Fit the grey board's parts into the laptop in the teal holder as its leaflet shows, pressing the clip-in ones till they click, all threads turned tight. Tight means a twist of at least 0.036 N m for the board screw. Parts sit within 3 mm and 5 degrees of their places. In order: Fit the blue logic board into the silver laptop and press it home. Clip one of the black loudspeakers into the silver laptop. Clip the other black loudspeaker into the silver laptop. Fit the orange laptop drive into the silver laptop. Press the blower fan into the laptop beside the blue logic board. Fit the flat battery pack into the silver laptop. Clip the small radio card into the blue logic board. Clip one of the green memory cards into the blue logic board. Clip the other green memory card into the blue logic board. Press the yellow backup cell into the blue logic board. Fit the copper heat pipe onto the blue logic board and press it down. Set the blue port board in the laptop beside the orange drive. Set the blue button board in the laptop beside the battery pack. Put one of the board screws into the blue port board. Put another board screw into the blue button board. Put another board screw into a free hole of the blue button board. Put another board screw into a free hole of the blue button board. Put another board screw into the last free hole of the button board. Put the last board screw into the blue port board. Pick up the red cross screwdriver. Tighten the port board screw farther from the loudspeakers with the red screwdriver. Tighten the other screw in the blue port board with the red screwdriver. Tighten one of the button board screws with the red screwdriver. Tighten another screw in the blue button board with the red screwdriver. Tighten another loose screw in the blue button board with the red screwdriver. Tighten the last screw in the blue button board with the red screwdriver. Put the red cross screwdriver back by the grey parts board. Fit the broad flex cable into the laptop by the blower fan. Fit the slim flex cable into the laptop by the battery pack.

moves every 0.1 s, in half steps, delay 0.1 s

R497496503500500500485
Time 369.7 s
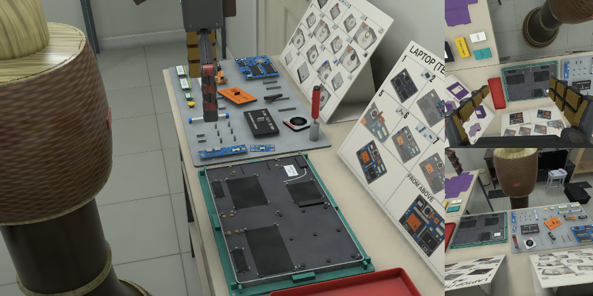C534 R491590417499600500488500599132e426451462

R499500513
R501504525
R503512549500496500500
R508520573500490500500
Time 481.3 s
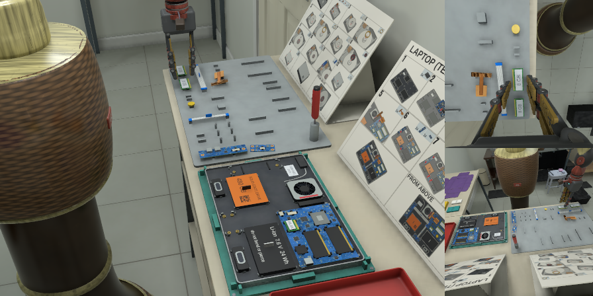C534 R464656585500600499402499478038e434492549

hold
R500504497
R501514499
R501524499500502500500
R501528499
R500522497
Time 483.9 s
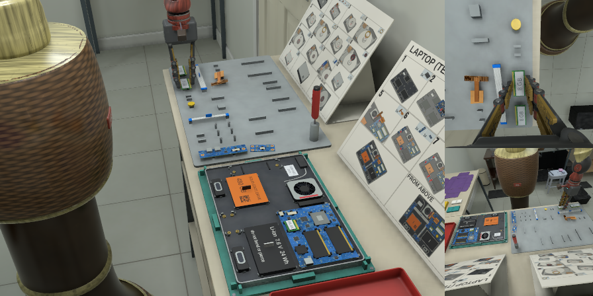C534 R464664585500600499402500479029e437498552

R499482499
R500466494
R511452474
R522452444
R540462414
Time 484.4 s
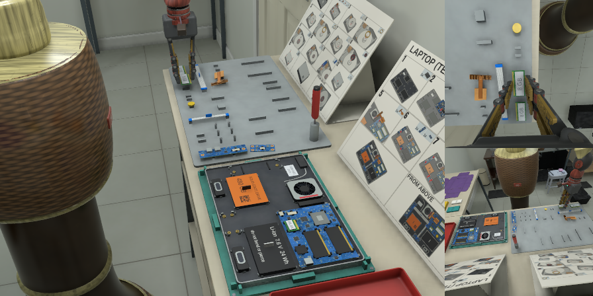C534 R465658583500600499402500479029e436493549

R552476392500500500500
R558488381
R559492380
R557496378
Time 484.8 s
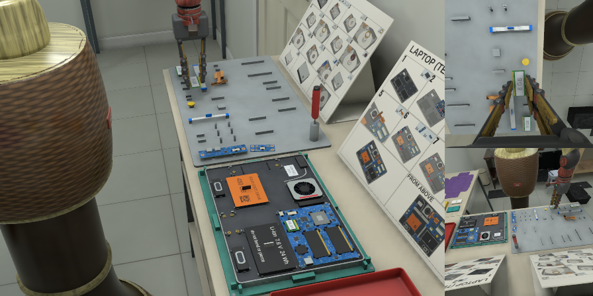C534 R475653563499600501402499479029e442487535

R557496378
R559498377
R559498377
R559498377
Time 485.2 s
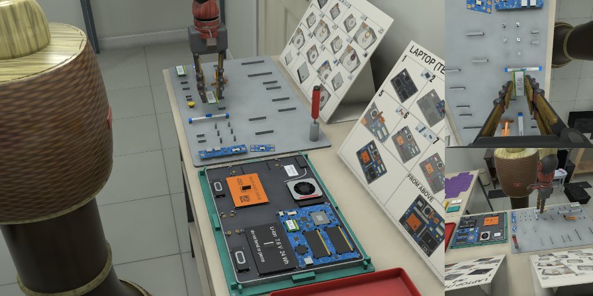C534 R487653539499600501402499479029e450486520

R559496377
R559496377
R559498377
R560498378
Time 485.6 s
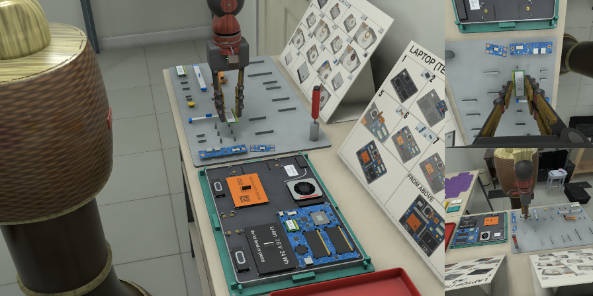C534 R499653514499600501402499479029e457487504

R560498378
R562496377
R560496375
R559498377
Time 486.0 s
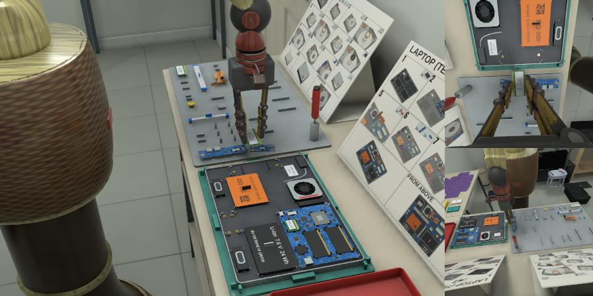C534 R512653489499600501402499479029e463490489

R557498378
R560498378
R560496378
R560498378
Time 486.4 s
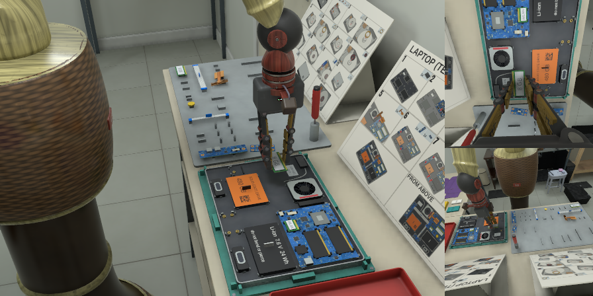C534 R524653464499600501402499479029e467495474

R559498380
R558498384
R554498391
R545502405
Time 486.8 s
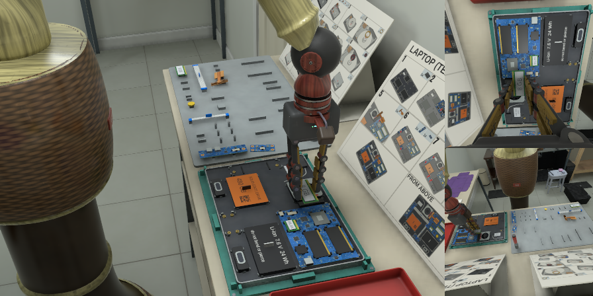C534 R536653439499600501402499479029e472503460

R539504421
R529508440
R523510456
R513514471
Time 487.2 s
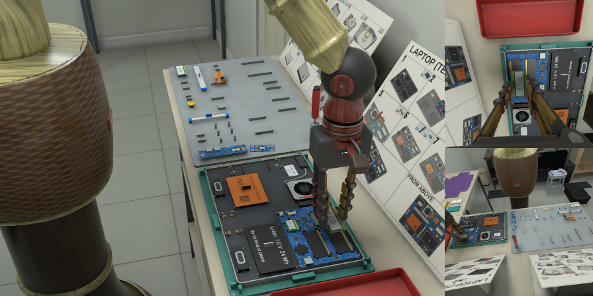C534 R545655421499600501402499479029e475512452

R508512483
R503510494
R500506500
R499502501499500499500
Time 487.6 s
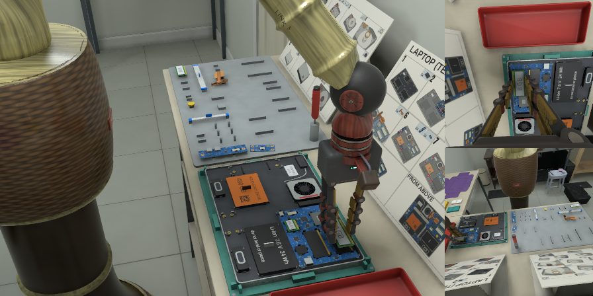C534 R547658417499600500402499479029e477516449

R497500503
hold
hold
hold
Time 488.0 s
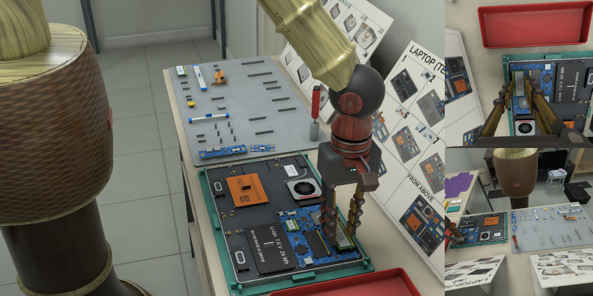C534 R547659417499600500402499479029e477517449

hold
hold
R496496504
R496496507
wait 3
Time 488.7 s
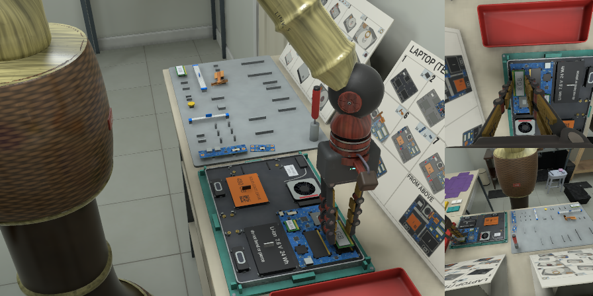C534 R547659418499600499402499479029e477517449

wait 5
R497500500
R497504500
R497506500499498499500
R499504501
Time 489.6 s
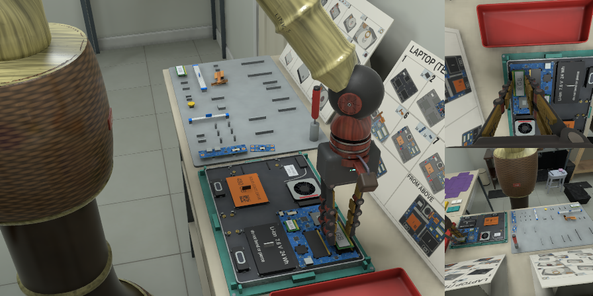C534 R547660417499600500402499479029e477517449

R497504503
R497504503
R499504501
R499504501
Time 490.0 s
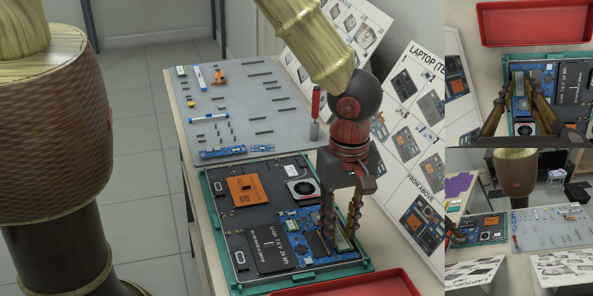C534 R547662417500600499402500478029e477518449

R499504501
R497506500
R497508500
hold
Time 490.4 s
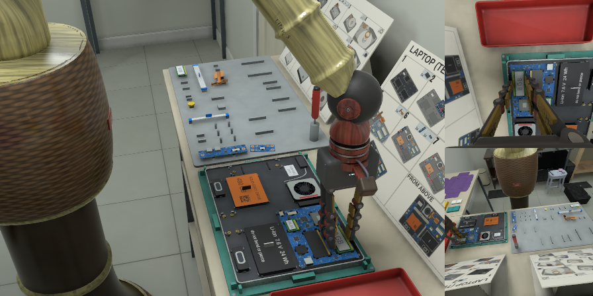C534 R547662417500600499402500478029e478519449

hold
R500504500500500497510
R500504500500500497505
hold
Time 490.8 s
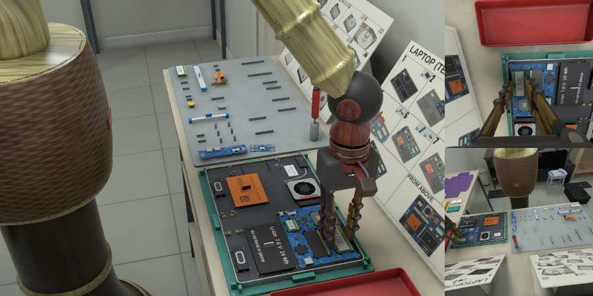C534 R547662417500600500402500478029e478520449

hold
hold
R494502500
Re497522503
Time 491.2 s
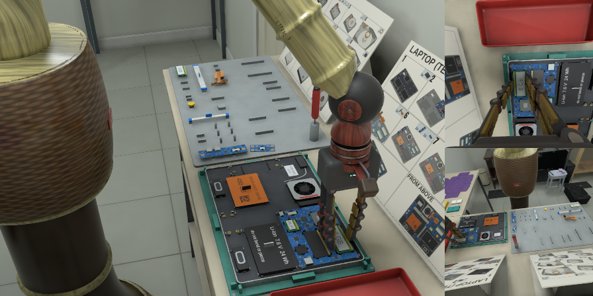C534 R548662417500600500402500478035e478520449

hold
hold
hold
R494486500499500499504
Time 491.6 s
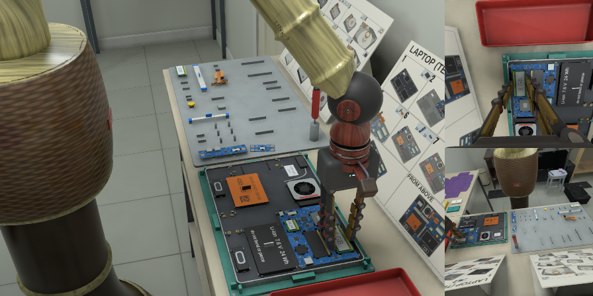C534 R548662417500600500402500478034e477520449

R493470504
R484454529500506500500
R471450560500514500500
R454462592500524500500
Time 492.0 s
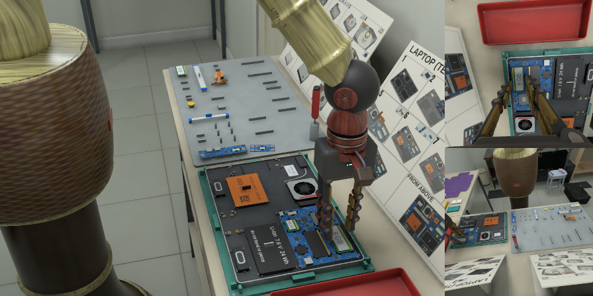C534 R546657421501600500402501481034e475515451

R447476612499534501500
R443488622501542501500
R444494620501546501500
R444498618501550501500
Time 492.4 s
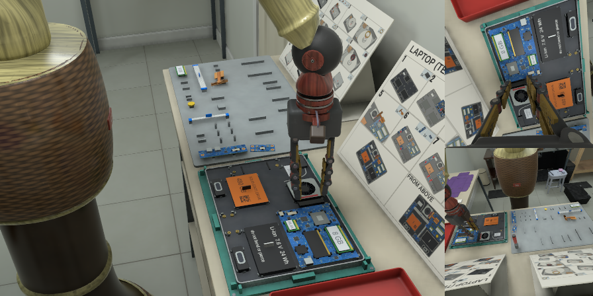C534 R535652443501600499400501506038e471502462

R444498618501552501500
R444496618503554500500
R444498615503556500500
R445498613503560500500
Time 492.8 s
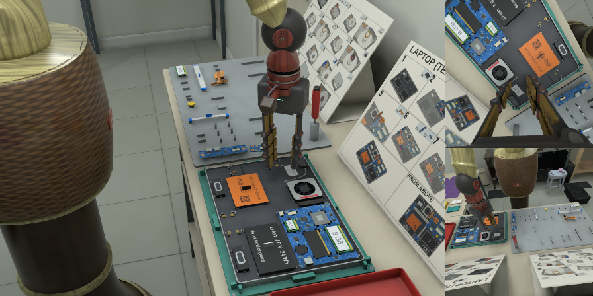C534 R524652467501600498410502543038e467495476

R447498612503562503500
R449496612503562503500
R448498610503562500500
R448498610503562500500
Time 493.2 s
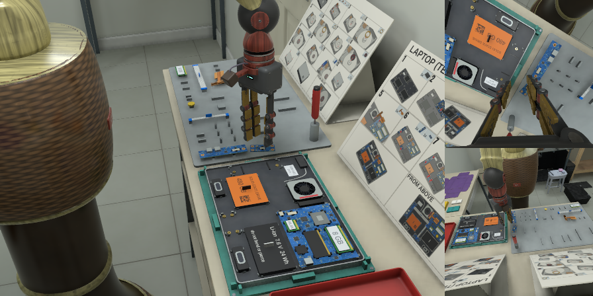C534 R514652491500600498437501577038e463491489

R446498609503564500500
R449496609503564500500
R448498608504564501500
R448498608504564501500
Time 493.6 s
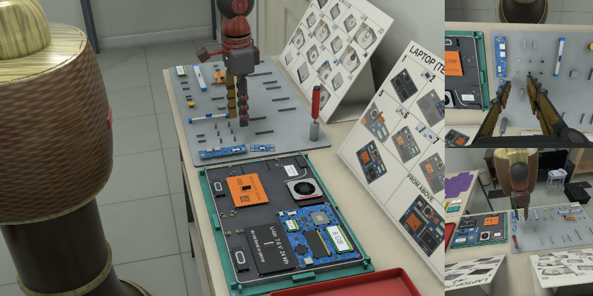C534 R503652513501600498477502597038e458488503

R451498607504564501500
R449496609501564501500
R448496608501564501500
R448496610503562500500
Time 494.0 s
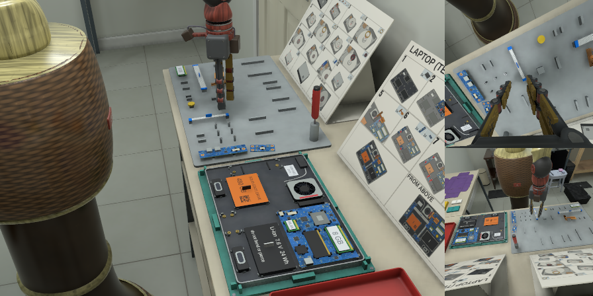C534 R492652536500600498523502597038e453487517

R448498610504562501500
R447498612504560501500
R448498613504560501500
R447496615503558500500
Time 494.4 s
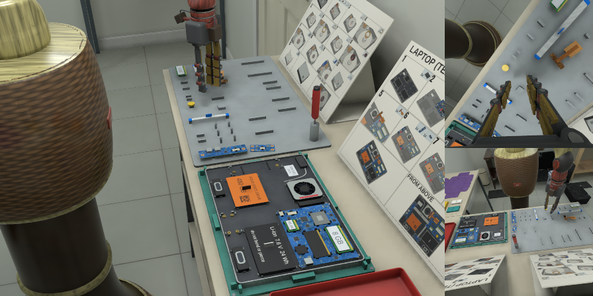C534 R482653559500600499562501579038e446488531

R445496616501554501500
R444496618503552503500
R445496619504550501500
R447498612503544500500
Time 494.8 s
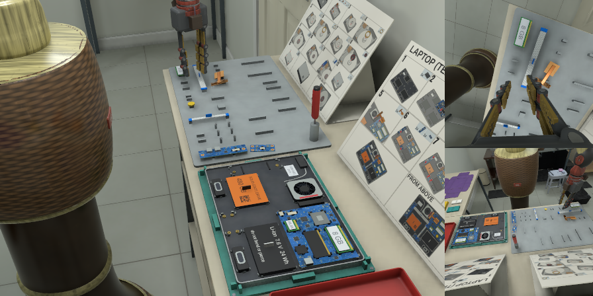C534 R471653583500600498587501549038e438490545

R453498605503536500500
R460502586503528503500
R468502569503520503500
R476504549503514500500
